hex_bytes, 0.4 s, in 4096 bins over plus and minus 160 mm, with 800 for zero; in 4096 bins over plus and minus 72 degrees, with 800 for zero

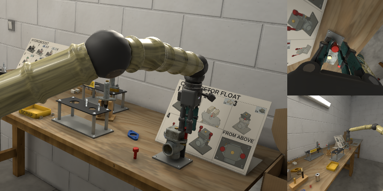R 206 437 1192, 0 100 0, -48 0 -88, 30. Base. Camera 595, 3 27 96, 100 -9 0

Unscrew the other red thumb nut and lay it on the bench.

7FB8007FD801803D20BC0800800800
